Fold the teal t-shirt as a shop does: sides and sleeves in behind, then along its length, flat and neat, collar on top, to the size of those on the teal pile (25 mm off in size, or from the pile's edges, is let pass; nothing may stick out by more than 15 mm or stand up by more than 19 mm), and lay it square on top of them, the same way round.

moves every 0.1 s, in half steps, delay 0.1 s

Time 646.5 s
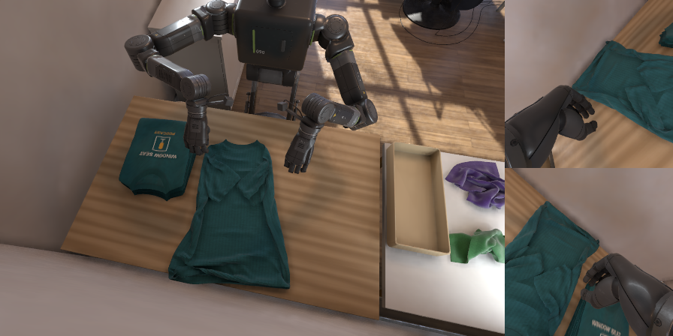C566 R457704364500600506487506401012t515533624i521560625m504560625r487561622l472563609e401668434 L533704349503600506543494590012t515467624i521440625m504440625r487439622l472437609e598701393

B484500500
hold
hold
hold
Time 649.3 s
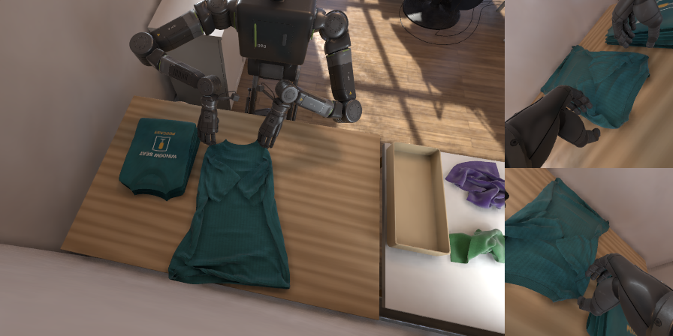C566 R457743393500600500484500401044t515517624i521576625m504576625r487577622l472579610e393686459 L511740391501600500554499584044t515482624i521424625m503424625r487423622l473421609e595726415

R498546510 L488550520
R500544509 L489550517
R499540507 L491548514
R498536505 L494544510
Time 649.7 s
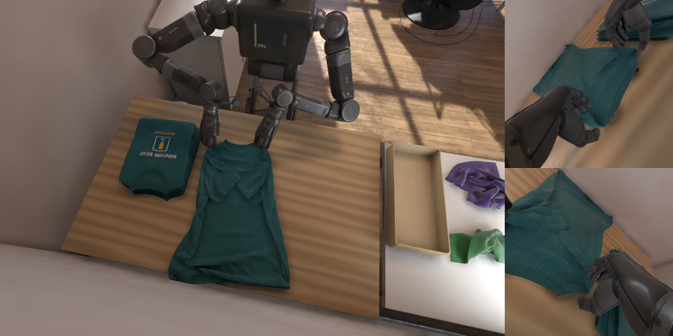C566 R456752395500600500484500401044t515517624i521576625m504576625r487577622l472579610e393690460 L508750394500600500555500584044t515482624i521424625m503424625r487423622l473421609e595730419

R500532504 L496540509
R499526503 L497532506e506506511
R501516502 L497520504
hold
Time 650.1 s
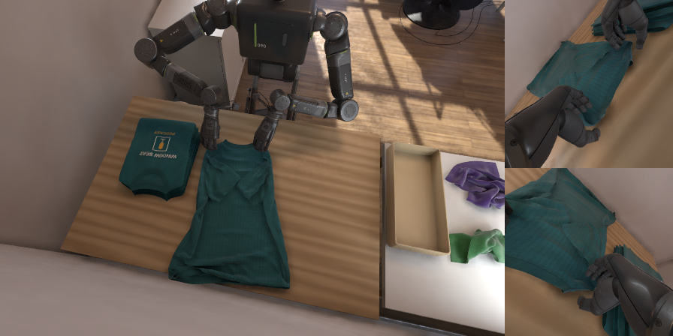C566 R456758396500600500484500401044t515517624i521576625m504576625r487577622l472579610e393693461 L507758396500600500555500584044t515482624i521424625m503424625r487423622l473421609e596733423

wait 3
L503498501
R502498499
hold
L502498499
hold
hold
R500502500 L503504501
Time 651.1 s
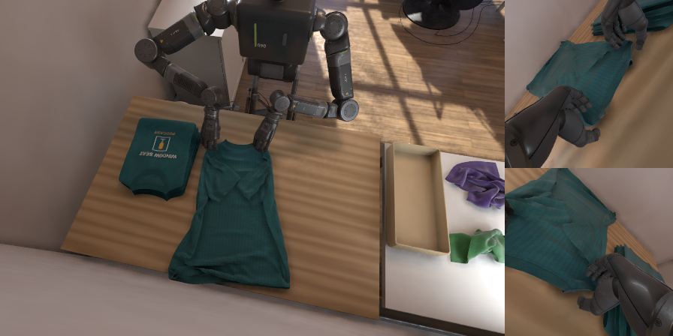C566 R456759395500600500484500401044t515517624i521576625m504576625r487577622l472579610e394693461 L507759396500600500555500584044t515482624i521424625m503424625r487423622l473421609e596733423

R500508500 L502508499
R502512499 L502512499
R502512499 L502514499
R502514499 L504516498
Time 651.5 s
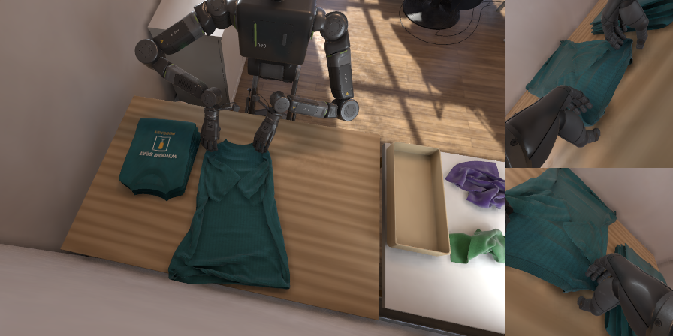C566 R456761395500600500484500401044t515517624i521576625m504576625r487577622l472579610e394694461 L507760395500600500555500584044t515482624i521424625m503424625r487423622l473421609e597733423

R502514499 L504514498
R502512499 L502512499
R500508500 L502510499
R500504500
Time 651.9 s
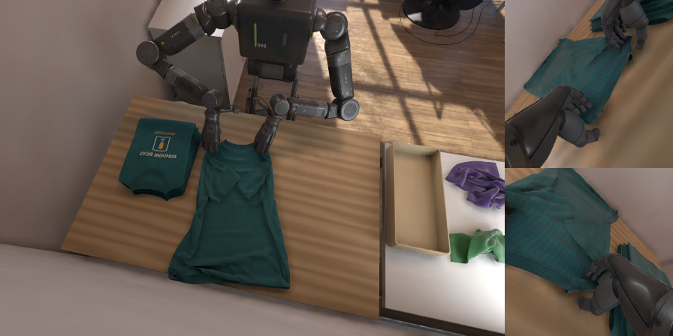C566 R456764395500600500484500401044t515517624i521576625m504576625r487577622l472579610e394696460 L507764395500600500555500584044t515482624i521424625m503424625r487423622l473421609e597734425

L503502501
Lm501499500
Li501499500
Rt500503500i500497500m500497500r500497500l500499500 Lt500497500i500502500m500502500r500503500l500503500
Rt500505500i500495500m500495500r500495500l500496500 Lt500495500i500504500m500504500r500505500l500505500
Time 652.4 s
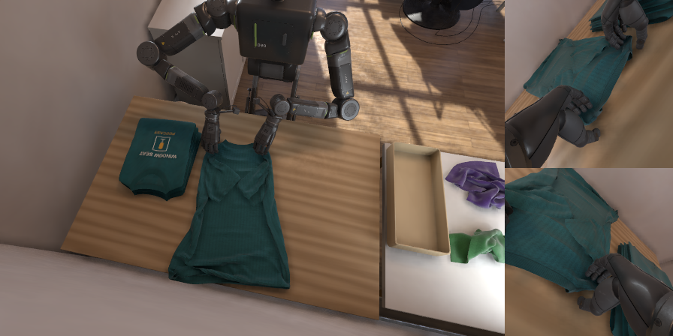C566 R456764395500600500484500401044t515517624i521576625m504576625r487577622l472579610e394696460 L507764395500600499555501584044t515482624i521424625m504424625r487423622l473421609e598734425

Rt500505500r500495500 L500502500r500505500l500505500
R500500500t500504500i500495500m500495500r500495500l500496500 Lt500496500i500505500m500504500r500505500l500505500
Rt500504500i500495500m500495500r500495500l500496500 Lt500496500i500504500m500504500r500505500l500505500
Ri500495500m500495500r500495500l500496500 Lt500496500i500505500m500504500r500505500l500505500
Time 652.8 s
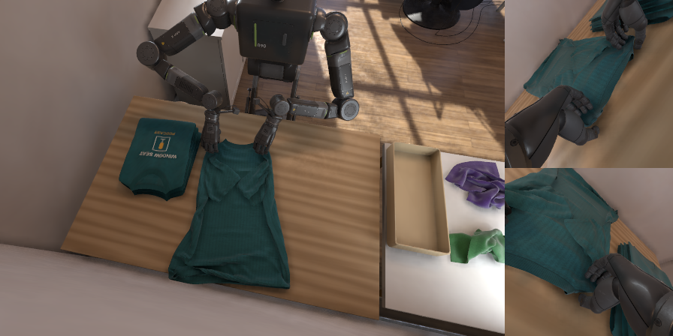C566 R456764394500600500484500401031t515523624i521570625m504570625r487570622l472573610e394696460 L507764395500600499555501584033t515477624i521429625m504429625r487430622l473428609e597734425

Rt500504500i500495500m500495500r500495500l500495500 Lt500496500i500505500m500504500r500505500l500505500
Rt500504500i500494500m500495500r500495500l500495500 Lt500496500i500505500m500504500r500505500l500505500
Rt500504500i500494500m500495500r500495500l500494500 Lt500496500i500505500m500504500r500505500l500505500
Rt500504500i500494500m500495500r500495500l500494500 Lt500496500i500505500m500504500r500505500l500505500
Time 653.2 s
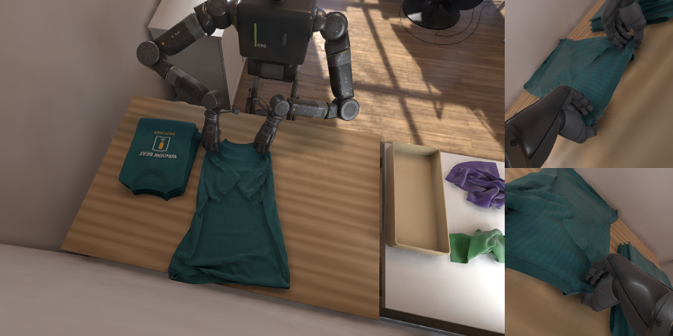C566 R455764394500600500484500401023t515527624i521565626m504564625r487564622l472568610e394696460 L507764395500600499555501584025t515473624i521433625m504433625r487436622l473434609e597734425

Rt500504500i500494500m500495500r500495500l500494500 Lt500496500i500505500m500504500r500505500l500505500
Rt500504500i500494500m500495500r500494500l501494500 Lt500496500i500505500m500504500r500505500l500505500
Rt500504500i500493499m500495500r500494500l501494500 Lt500496500i500506500m500504500r500505500l500505500
Rt500505500i500493499m500495500r500494500l500494500 Lt500495500i500506500m500504500r500505500l500505500
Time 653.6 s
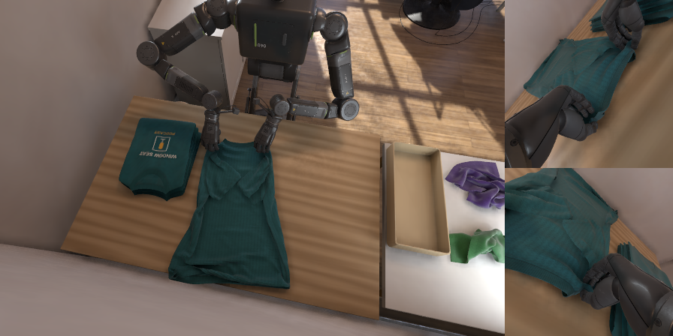C566 R456764394500600500484500401012t515531624i521558626m504559625r487558622l472560610e394696460 L507764395500600499555501584016t515468624i521438626m504438625r487442622l472440609e597734425

Rt500505500i500493500m500495500r500494500l500494500 Lt500495500i500506500m500504501r500505500l500505500
Rt500505500m500495500r500494500l500494499 Lt500495500i500507500m500504501r500506500l500505500
Rt500506500i500493499m500495500r500494499l500494499 Lt499495500i500507499m500505500r500506500l500505500
Rt500507499i500493498m500494499r500495499l500495500 Lt499495500i500508499m500506499r500506500l500505500
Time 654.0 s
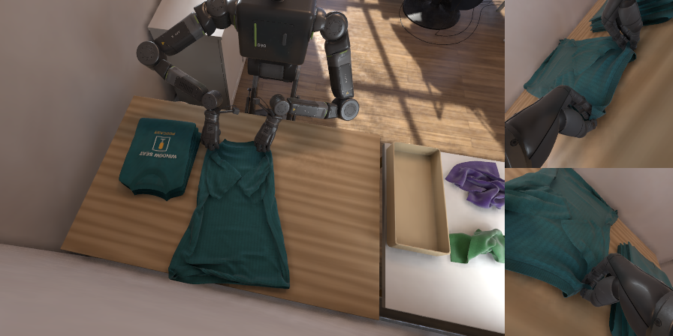C566 R455764394500600500484500401004t515534625i521553626m504553626r487551622l472553609e394696460 L507764395500600499555501584005t516463625i521444626m504442626r487448622l472446609e597734425

Rt500509499m500494499 Lt499495500i500508499m500506500
Rt501512496i499493497m500497498 Lt499493499i500504499m500505500
Rt502526490i498485494m501494497 Lt500492499i500502499m500505500
Rt505538481i497478489m501490494 Lt500495498i499503499m500502499
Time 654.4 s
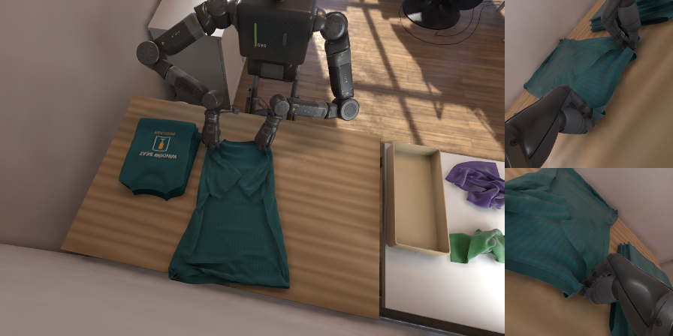C566 R456764394500600500484500401000t515536626i521551626m503550625r487547621l472549610e394696460 L507764395500600499555501584000t515462626i522448626m504448626r487453622l472451609e597734425

Rt505540479i497476488m501489494 Lt501481493i499512496m500504498
R503502501 Lt503468486i498519492m501508496
Lt505459478i497524488m501510494
L503502501
R502502499
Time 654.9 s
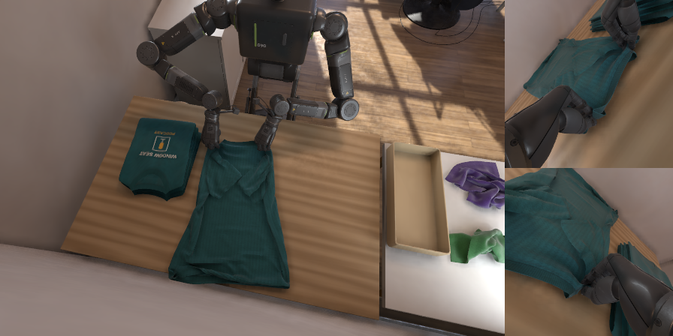C566 R456764394500600500484500401000t515537625i522551626m502548624r487546621l472549610e394696460 L507764395500600499555500584000t515460625i522448626m504449625r487453622l472451609e597734425

L502502499
R502502499
R501502497 L501502497
hold
Rm503492496
L501502497
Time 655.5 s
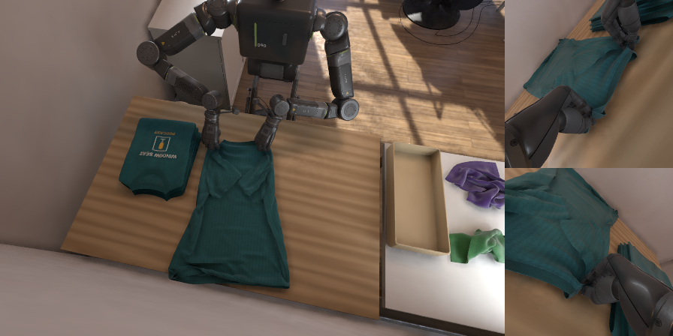C566 R455764394500600500484500401000t515537625i522551626m502548624r487546621l472549610e395696460 L507764394500600500555500584000t516459625i522448626m504450625r487453622l472451609e597734425

R503502496
Rm500491495
R501502497 L499502498
R501502497
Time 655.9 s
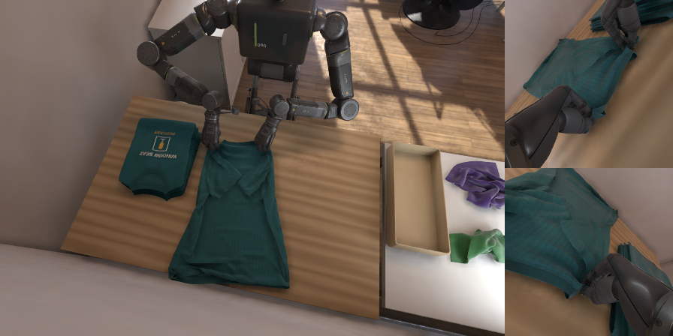C566 R456764394500600500484500401000t515537625i522551626m504549625r487546621l472549610e395696460 L507764394500600500555500584000t516459625i522448626m504450625r487453622l472451609e597734424

L501502497
R501502497
hold
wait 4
R503496501498502501500 L502498499
